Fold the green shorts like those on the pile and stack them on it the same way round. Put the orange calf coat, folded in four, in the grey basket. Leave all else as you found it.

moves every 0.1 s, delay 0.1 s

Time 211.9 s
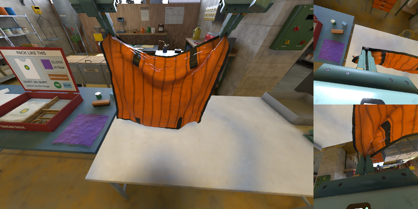C538 R554512356502582557400500504004e599491274 L460512359502582557600500496004e408499286 E502538

hold
hold
hold
hold
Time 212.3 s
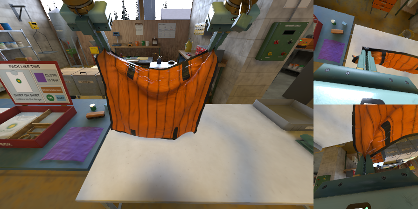C534 R550513357500582557400500500004e597493276 L456514357500582557600500499004e407501283 E500535

hold
hold
hold
hold
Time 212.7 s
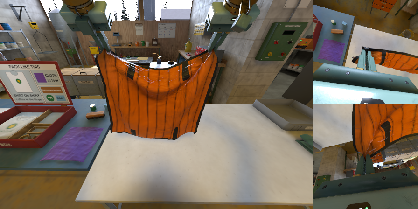C534 R550513357500582557400500500004e597493276 L455514357500582557600500499004e406501283 E500535

hold
hold
hold
hold
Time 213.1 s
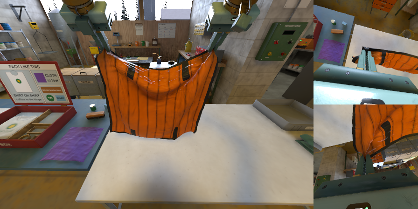C534 R550513357500582557400500500004e597493276 L455514357500582557600500499004e406501283 E500535

hold
hold
hold
hold
